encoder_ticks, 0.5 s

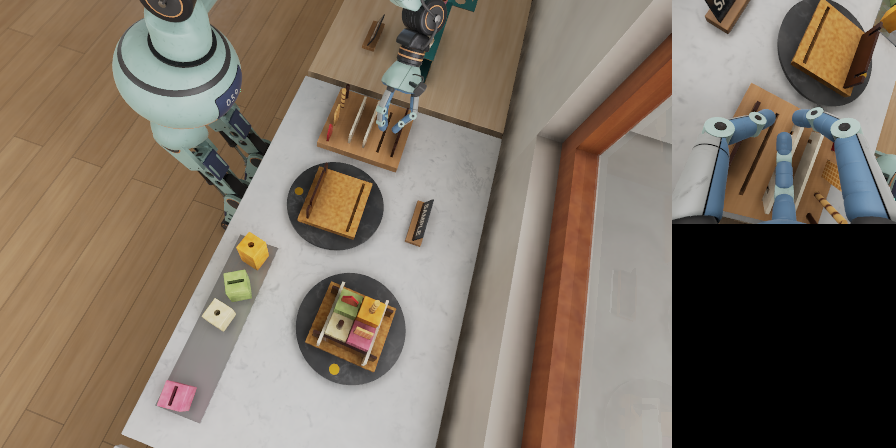R joints -14 38 92 -44 60 -139, 516 -20 931, 1 -59 -81, -100 -2 0, 22, tips 0 -19 147, 16 10 146, -16 10 147. Torso joints 281. Base. Camera 556 -676 1734, -8 40 -91, 94 34 7
1893,2479,3100,1548,2734,471,22,0,-19,147,16,10,146,-16,10,147,281,0,0,2048

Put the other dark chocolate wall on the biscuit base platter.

1840,2558,2971,1568,2811,479,22,0,-19,147,16,9,146,-15,10,146,281,0,0,2048
